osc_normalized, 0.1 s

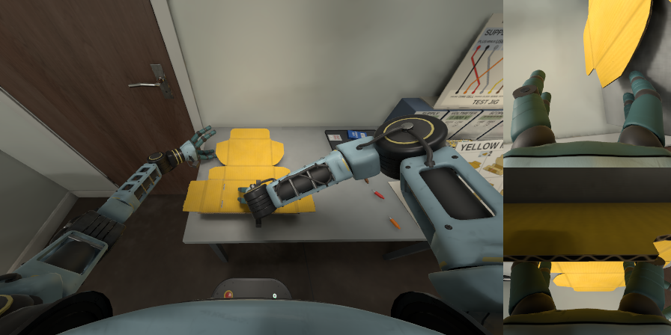R 436 -21 794, 55 0 -84, 0 100 0, 112, tips 19 -66 131, 19 67 131, -19 66 131, -19 -66 131. L 659 173 847, 61 -79 -10, -6 8 -100, 112, tips 19 66 131, 19 -66 132, -19 -66 131, -19 66 131. Base. Head 0 52. Camera 127 0 1355, 62 0 -79, 0 -100 0

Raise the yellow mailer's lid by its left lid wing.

[0.000, 0.000, 0.000, 0.000, 0.000, 0.000, -0.82, 0.000, 0.000, 0.000, 0.000, 0.000, 0.000, 0.000, 0.000, 0.000, 0.000, 0.000, 0.000, 0.010, -0.054, 0.000, 0.000, 0.000, 0.000, -1.00, 0.000, 0.000, 0.000, 0.000, 0.000, 0.000, 0.000, 0.000, 0.000, 0.000, 0.000, 0.000, 0.000, 0.000, 0.000, 0.000, 0.000]
